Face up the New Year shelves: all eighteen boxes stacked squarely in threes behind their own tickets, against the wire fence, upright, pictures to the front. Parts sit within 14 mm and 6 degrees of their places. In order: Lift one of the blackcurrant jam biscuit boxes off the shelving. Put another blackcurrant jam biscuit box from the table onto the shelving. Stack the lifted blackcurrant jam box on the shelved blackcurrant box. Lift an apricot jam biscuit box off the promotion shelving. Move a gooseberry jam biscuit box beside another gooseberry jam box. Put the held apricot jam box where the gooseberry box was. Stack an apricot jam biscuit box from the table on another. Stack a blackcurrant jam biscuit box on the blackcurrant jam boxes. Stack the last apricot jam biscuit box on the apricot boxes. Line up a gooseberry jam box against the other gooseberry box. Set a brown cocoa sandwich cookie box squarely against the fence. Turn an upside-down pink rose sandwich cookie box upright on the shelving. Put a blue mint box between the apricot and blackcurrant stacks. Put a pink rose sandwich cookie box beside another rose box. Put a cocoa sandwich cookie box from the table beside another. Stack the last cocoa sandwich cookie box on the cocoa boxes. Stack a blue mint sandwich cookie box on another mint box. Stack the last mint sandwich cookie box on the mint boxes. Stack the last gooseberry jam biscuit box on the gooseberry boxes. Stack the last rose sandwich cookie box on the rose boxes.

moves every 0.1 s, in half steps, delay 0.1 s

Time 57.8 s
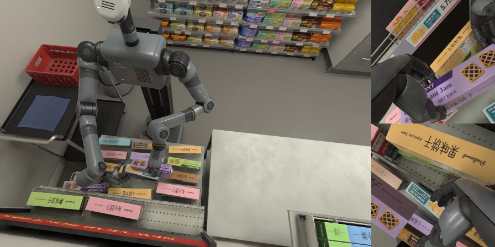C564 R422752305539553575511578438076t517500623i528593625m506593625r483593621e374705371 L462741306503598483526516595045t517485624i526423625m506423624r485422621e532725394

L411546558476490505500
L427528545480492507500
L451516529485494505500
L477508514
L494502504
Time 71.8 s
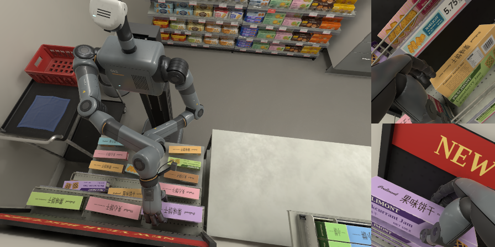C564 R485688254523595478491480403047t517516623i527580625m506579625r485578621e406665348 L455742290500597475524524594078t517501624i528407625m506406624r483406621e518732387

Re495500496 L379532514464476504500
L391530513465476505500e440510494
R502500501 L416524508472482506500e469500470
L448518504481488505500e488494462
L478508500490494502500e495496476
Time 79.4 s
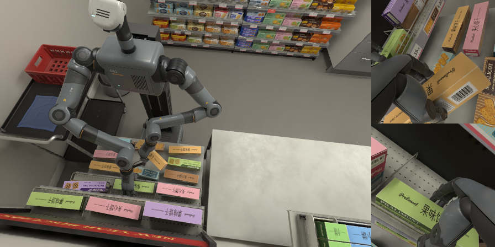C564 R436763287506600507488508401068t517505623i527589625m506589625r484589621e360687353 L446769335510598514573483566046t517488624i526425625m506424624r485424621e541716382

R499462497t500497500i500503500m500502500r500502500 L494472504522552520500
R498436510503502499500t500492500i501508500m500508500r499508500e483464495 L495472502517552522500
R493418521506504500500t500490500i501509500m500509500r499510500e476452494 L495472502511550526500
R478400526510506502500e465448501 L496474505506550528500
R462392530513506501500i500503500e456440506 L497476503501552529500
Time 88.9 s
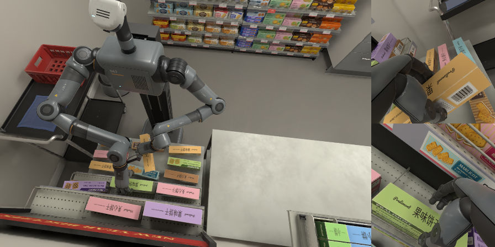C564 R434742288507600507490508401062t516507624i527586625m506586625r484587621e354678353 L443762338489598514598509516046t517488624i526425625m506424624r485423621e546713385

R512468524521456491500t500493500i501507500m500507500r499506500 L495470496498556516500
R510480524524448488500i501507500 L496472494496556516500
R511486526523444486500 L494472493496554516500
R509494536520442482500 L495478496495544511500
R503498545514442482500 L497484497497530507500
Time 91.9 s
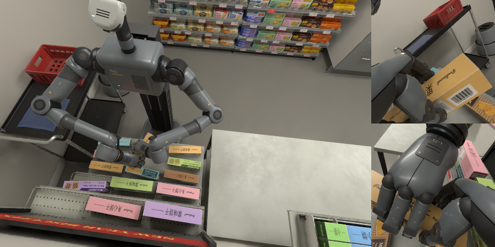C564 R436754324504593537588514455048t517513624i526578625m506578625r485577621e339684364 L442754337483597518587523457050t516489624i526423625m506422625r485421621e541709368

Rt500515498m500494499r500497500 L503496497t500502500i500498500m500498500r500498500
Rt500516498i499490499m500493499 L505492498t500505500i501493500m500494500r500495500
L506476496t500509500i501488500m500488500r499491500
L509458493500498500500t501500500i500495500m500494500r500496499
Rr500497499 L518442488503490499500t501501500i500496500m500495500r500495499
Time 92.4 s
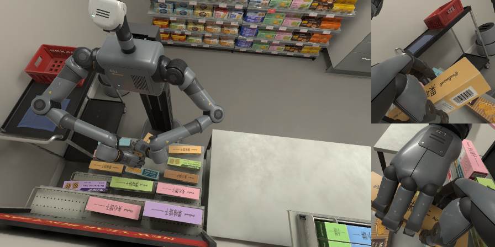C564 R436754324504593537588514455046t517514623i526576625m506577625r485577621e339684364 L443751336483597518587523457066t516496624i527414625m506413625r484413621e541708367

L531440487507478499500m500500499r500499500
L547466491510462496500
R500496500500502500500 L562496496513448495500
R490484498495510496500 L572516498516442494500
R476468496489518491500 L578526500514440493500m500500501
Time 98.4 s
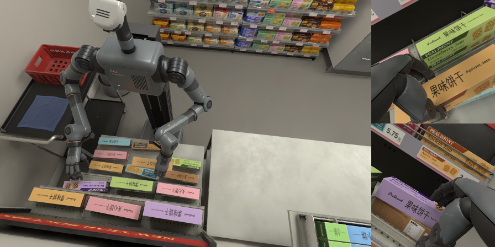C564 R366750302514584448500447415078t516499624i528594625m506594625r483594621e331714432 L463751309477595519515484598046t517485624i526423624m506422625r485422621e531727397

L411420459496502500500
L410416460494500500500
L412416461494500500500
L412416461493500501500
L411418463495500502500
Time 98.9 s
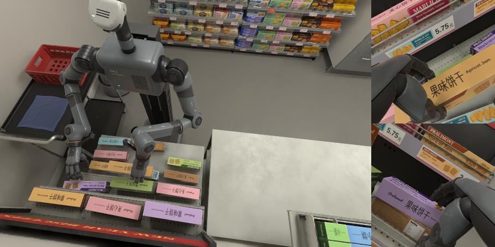C564 R366750302514584448500448415078t516499624i528594625m506594625r483594621e330714432 L439730298478596515515488598046t517485624i526423624m506422625r485422621e515727370

L411416463493500501500
L411416463493498501500
L411420465493498501500
L409420464493500501500
L410420462492500503500e435426438
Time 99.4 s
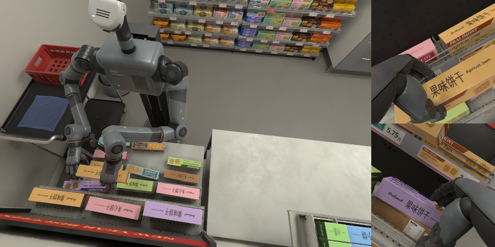C564 R366750302514584448500448415078t516499624i528594625m506594625r483594621e330714432 L415708288477597510515493599046t517485624i526423624m506422625r485422621e494716348

L409424458492498503500e447414439
L407432453492498503500e453400441
L405438447490498502500e454392450
L407452442490498502500e448394463
L412468441493498501500e446400478
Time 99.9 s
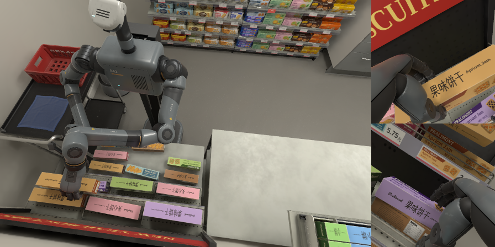C564 R366750302514584448500448415078t516499624i528594625m506594625r483594621e331714432 L389690276477597503514500599046t517485624i526423624m506422625r485422621e478691333

R499500502 L431482452495498502500e457418489
L456488464495498502500e467442495
L482496482497498503500e486474498
Le499494497
L503500497
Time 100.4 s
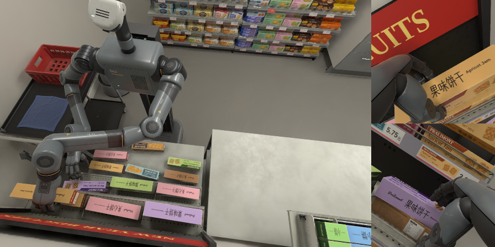C564 R365750303514584448500448415078t516499624i528594625m506594625r483594621e330714432 L375686267477597500512503599046t517485624i526423624m506422625r485422621e467672330

Lt502484498i500507500
R499500497 L501502498
R500500480 L498516495505502498500
R500502463 L497530492510502496500
R502502449500502500500 L496536490510502496500
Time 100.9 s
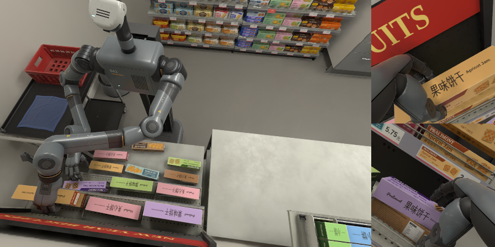C564 R366750300514584448500447415078t516499624i528594625m506594625r483594621e330714430 L375688266478597502513501599046t518484624i526422625m506422625r485422621e467672330

R501502442501502498500 L498536488510502498500
R501500440 L499530493507500499500
R502502444503500499500 L501520498505500498500t500488498i500506499m500505499
R503500462513502499500 Lt500496500i500502500m500502500r500501500
R501500481524502499500 L501500503t500501500i500499500m500499500r500499500
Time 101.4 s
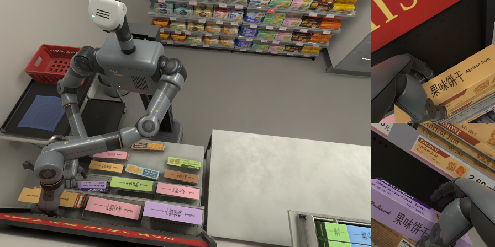C564 R366751285515585450499450414078t516499624i528594625m506594625r483594621e331715416 L375696264480598509514494599046t518485624i526422625m506422625r485422621e463672331

R501502492530500500500 L500498504t500501500i500499500m500499500r500498500
R498504495535500499500 L500494504497500501500t500501500i500498500m500498500r500498500
R498504495538500498500e469420439 L500482504488500502500t500502500i500498500m500498500r500497500
R500502496535500499500 L503466508477500503500t500503500i500497500m500497500r500497500
R500502496528500501500 L508448516468500504500t500508500i501492500m500492500r499492500
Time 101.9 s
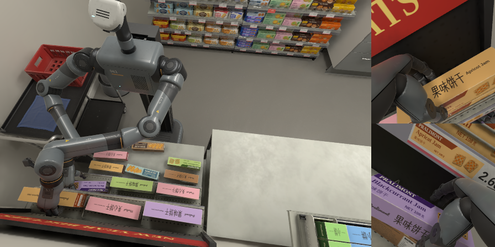C564 R366753284515596478498478403078t516499624i528594625m506594625r483594621e322698400 L375693265479598503514500599052t518488624i527419625m506419625r484419621e464673331

R502500496520500500500t500502500i500499500m500498500r500497500 L522442531468498504500t499512500i501488500m500488500r499488500
R500496496511500500500t500508500i499493500m500492500r501491500 L550460556487496505500e568524487
Rt500511500i499490500m500488500r501487500 L579490574507496505500
R502494496t500511500i499490500m500488500r501488500 L595514579518496503500t500502500
R502494494t500510500i499490500m500488500r501488500 L597532575521496502500
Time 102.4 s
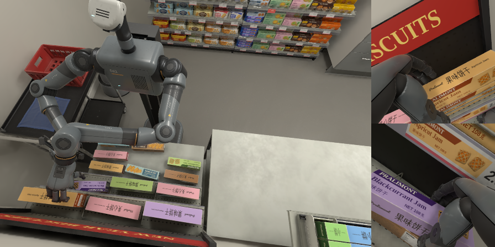C564 R366754284514598490498490401062t516508624i527586625m506585625r484584621e321691394 L387684278475596490511513599076t517500624i528407625m506407625r483407621e480680328

Rt500510500i499489500m500489500r500501500 L594550570521498502500
Rt500509500i499490500m500494500 L593564563521498502500
Rt500499500i500500499m500499500r500499500 L592574556521498502500
Rt501505499i500498499m500498499r500499500 L591582553521498502500e588560550
Rt501511499i500495499m500496499 L587586551521498502500e586554558
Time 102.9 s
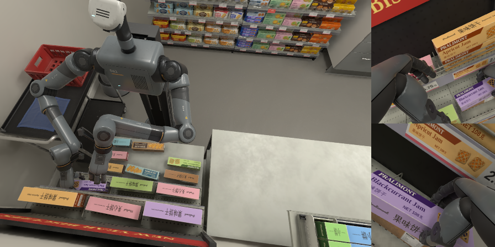C564 R366754284515598489498490401049t516512624i526578625m506577625r484581621e321691394 L412699295471596505508497600076t517500624i528407625m506407625r483407621e502698335

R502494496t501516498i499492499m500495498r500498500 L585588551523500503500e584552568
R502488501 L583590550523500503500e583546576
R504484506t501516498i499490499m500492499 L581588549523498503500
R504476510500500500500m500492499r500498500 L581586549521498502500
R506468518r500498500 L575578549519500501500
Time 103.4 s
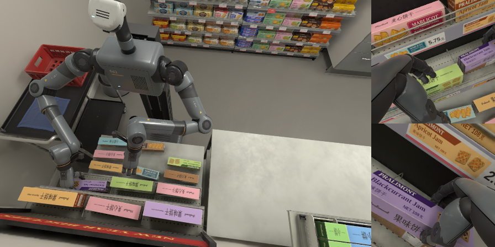C564 R366753285515598490498491400046t516514624i526577625m506577625r485578621e320691394 L434722309468592523507478597076t517500624i528407625m506407625r483407621e526711354

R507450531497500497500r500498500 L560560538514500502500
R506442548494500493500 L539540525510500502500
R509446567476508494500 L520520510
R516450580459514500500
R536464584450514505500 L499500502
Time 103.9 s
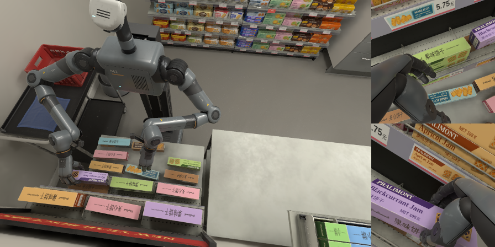C564 R368740296517596477493478403046t516514624i526576625m506576625r485577621e315686406 L446734316466589531507469595076t517500624i528407625m506407625r483407621e538714371

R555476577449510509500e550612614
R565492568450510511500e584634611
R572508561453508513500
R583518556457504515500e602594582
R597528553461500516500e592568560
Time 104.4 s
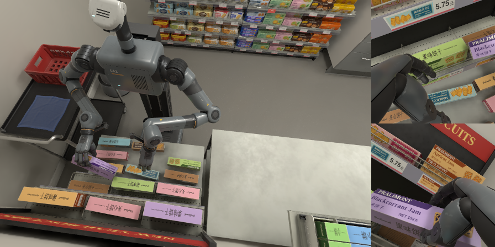C564 R383735313505577436489437423046t516514624i526576625m506576625r485577621e330712435 L446734316466589531507469595076t517500624i528407625m506407625r483407621e538713371

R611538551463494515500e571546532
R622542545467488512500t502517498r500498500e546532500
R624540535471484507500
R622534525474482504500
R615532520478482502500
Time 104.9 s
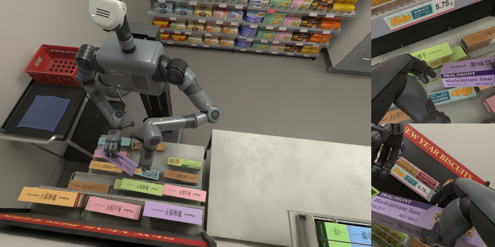C564 R412742324502553415502415447046t516514624i526576625m506576625r485576621e347725441 L446734316466589531507469595076t517500624i528407625m506407625r483407621e538713371

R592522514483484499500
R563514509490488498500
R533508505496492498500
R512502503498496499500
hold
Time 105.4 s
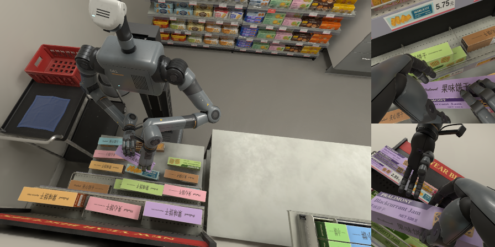C564 R431746327511542410506409458046t517514624i526576625m506576625r485576621e353730431 L446734316466589531507469595076t517500624i528407625m506407625r483407621e538713371

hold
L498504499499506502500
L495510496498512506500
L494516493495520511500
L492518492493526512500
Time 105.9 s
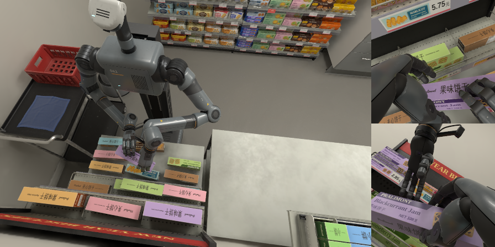C564 R431746327512542410506409458046t517514624i526576625m506576625r485576621e352730431 L445735316466588532514471595076t517500624i528407625m506407625r483407621e538713371

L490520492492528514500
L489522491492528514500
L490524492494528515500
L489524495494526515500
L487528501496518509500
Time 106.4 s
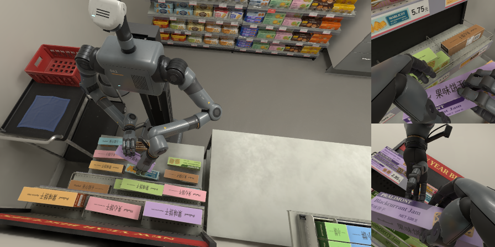C564 R431746327512542410506409458046t517514624i526576625m506576625r485576621e352730431 L442741314463586536541480589076t517500624i528407625m506407625r483407621e540713374

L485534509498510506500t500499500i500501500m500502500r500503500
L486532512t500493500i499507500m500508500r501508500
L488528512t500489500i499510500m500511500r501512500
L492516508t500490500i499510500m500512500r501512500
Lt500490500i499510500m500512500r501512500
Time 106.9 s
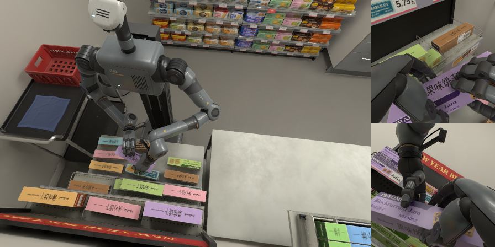C564 R431746327512542410506409458046t517514624i526576625m506576625r485576621e352730431 L439749316463585537548484586061t517492624i527415625m506416625r484416621e539716376

L500500500t500491500i499510500m500511500r500505500
Rt501513498i500494499m500496498 Lt500491500i499506500m500502500r500505500
R499500497t500504500i500498500m500498500r500499500 Lt500499499i500501499m500501499r500501500
R499502497t500499500i500501500m500501500r500501500 Lt500492499i500503499m500502499
R500502500t500499500i500502500r500502500 Lt501487498i499507498m500505498r500502499
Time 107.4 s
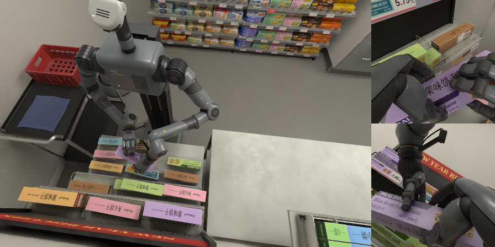C564 R431746327512542410506409458047t516512624i526576625m506576625r485576621e352730431 L439749316463585537548484586050t517488624i526421625m506422625r485424621e539716376

R499502502t500499500i500502500m500502500r500503500 Lt501485499i499509499
R500500504t500499500i500502500m500503500r500503500 Lt501484498i499510499m500508499
R499500508t500496500i501506500m500507500r499507500 Lt501484498i499510499m500507499
R497492523t501490500i501511500m500512500r499511500
R494482541500502500500t500498500i500503500m500503500r500503500 Lt501484498
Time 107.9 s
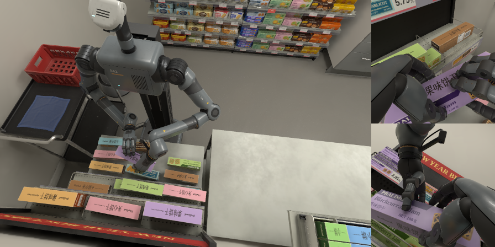C564 R431747328512542410506409458056t516509624i527582625m506582625r484582621e352730431 L439749316463585537548484586046t517487624i526423625m506424625r485425620e539716377

R485468563501506498500t500497500i500504500m500504500r500504500
R468462578502510496500t500501500m500501499 L503496499
R435470562503520493500 L512480492496498498500
R407486537508530492500e482464568 L523462481494496498500
R397514509515530491500e488468554 L539438464493492497500
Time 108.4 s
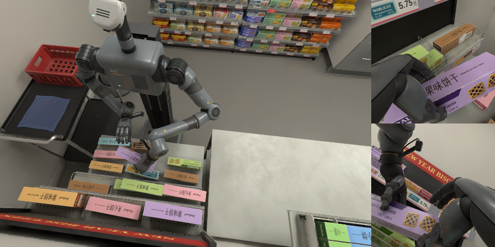C564 R419739343503544410498410455066t517505624i527587625m506588625r484588621e347723445 L440747315463586535547485587046t516487624i526423625m506424625r485425620e539715376

R398542490523526492500 L552420453490490498500
R408564472533520494500 L559408447488488497500
R416578463544514494500 L562404446488488497500
R425586456551508493500 L560404445488488497500
R431590452554504495500 L563402444486488496500
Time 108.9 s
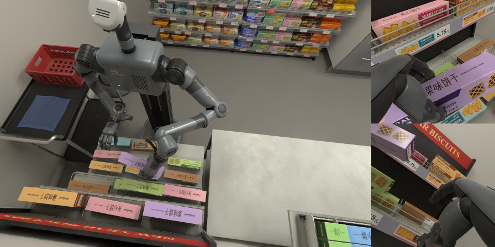C564 R394755339491569428483428433066t517505624i527588625m506588624r484588621e344717454 L455724301462590522537493593046t516487624i526423625m506424625r485425620e546707373

R437592450554500495500e494516463 L563404444486488496500
R441594449557496493500e474510437 L563404444486488496500
R444590448554492495500e459502416 L561408443488486497500
R448582452551492497500 L561408441488486497500
R458564465539494499500 L563410437486488496500
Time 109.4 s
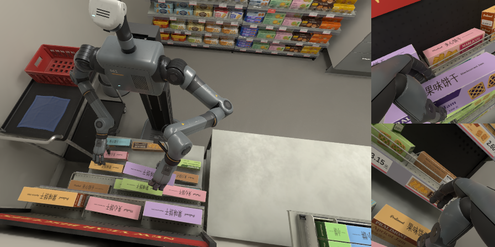C564 R379781327497595470484470406066t517505624i527588625m506588624r484588621e340720441 L472699285463593507526503597046t516487624i526423625m506424625r485425620e550696368

R472542478527496498500 L564412436486488496500
R489522491513498499500 L565420432486488496500
R497506497504500500500 L566428426486488498500
L561448415487488501500
R500498500 L557470411488490502500
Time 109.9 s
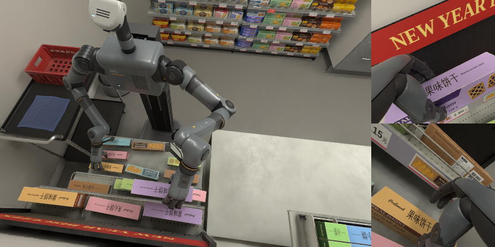C564 R374789324499599487487487402066t517505624i527588625m506588624r484588621e334718429 L489678266465593492515515598046t516487624i526423625m506424625r485425620e550686360

L544486425491494501500
L528496449494496500500
L512500477
L502498494496498500500
hold
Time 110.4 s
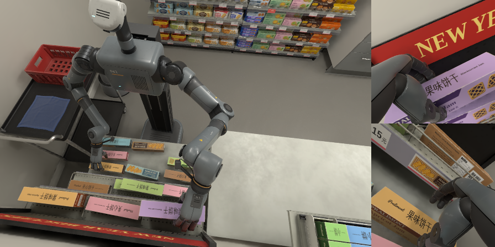C564 R374789323499599487487487402066t517505624i527588625m506588624r484588621e334718429 L497676251465593485511520597046t516487624i526423625m506424625r485425620e546683354

hold
R500514494 L500514496503502499500t503483498
R502528486 L498526490503504499500
R502536484 L496532488501506498500
R501540487 L498532490501504498500
